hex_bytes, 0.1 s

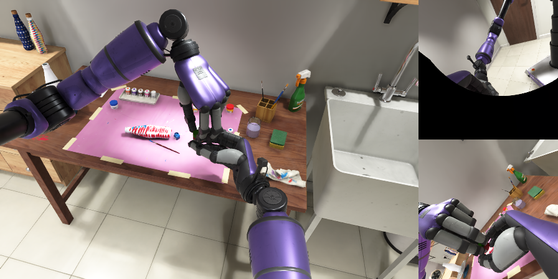R -8 676 708, -90 1 44, 43 21 88, 39, tips 26 46 218, 37 112 220, 7 111 219, -22 112 213, -48 114 191. L -17 641 715, 0 100 0, -64 0 77, 27, tips 26 -54 218, 42 -106 219, 11 -108 219, -18 -75 98, -39 -73 89. Camera 1614, 2 69 72, 100 -3 0

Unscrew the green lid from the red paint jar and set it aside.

800800800800800800DE380380F80780081C8028007EC8008007EC8007FE7E9800800800800800800800ECE800800800800800800800800800800800800800800800
